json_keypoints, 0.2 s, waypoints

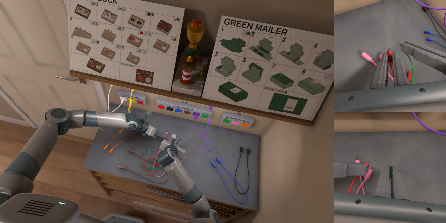R 647 -252 65, 69 -17 -71, -24 -97 -1, 6. L 658 -180 67, 16 -74 -66, -53 -62 57, 11. Base. Camera 81 -250 1285, 52 8 -85, 21 -98 4
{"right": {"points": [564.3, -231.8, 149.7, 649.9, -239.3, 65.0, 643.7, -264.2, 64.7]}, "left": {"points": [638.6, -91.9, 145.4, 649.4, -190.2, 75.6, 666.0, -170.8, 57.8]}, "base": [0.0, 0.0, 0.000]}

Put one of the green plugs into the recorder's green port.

{"right": {"points": [554.0, -227.1, 208.5, 638.8, -237.8, 123.7, 633.8, -257.3, 123.6]}, "left": {"points": [638.6, -92.2, 145.4, 652.5, -186.7, 72.1, 663.2, -174.1, 60.6]}, "base": [-0.3, 0.0, 0.000]}
